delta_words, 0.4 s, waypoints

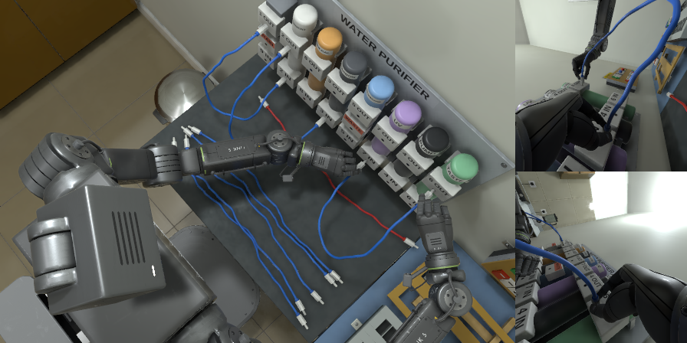R 353 975 194, 15 51 84, -41 -74 53, 3, tips 13 28 105, 13 50 105, 5 38 53, -9 36 47, -19 35 43. L 245 1136 309, 85 52 8, -48 70 53, 3, tips 12 -28 105, 14 -50 106, 6 -38 53, -8 -36 47, -18 -35 43. Base. Camera 1286, 0 97 26, 100 0 0

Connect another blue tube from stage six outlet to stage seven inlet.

R right 7 down 2 away 6 ccw 1 close 3t505534482i507469482m500500501r500501499l500500499 L right 6 down 2 away 7 tipaway 1 cw 1 close 2t505464481i507535478m500500499r500500500l500500501
